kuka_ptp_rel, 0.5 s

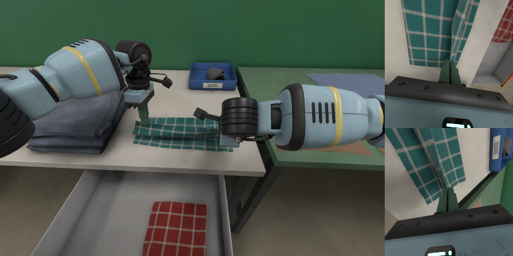R joints 127 29 -99 109 -130 82 3, 602 -109 884, 66 -8 -75, 74 -10 66, 2. L joints 127 17 -92 55 -83 99 -60, 639 162 892, -12 3 -99, -98 13 13, 2. Torso joints 325. Base. Head 0 42. Camera 224 0 1233, 74 0 -67, 0 -100 0

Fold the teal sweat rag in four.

R: PTP_REL {A1 3.92, A2 -2.38, A3 4.75, A4 -13.97, A5 11.83, A6 -1.47, A7 -13.98}
R: GRIP(3.5)
L: PTP_REL {A1 4.45, A2 0.73, A3 1.56, A4 1.20, A5 -5.81, A6 -8.06, A7 0.26}
L: GRIP(3.4)
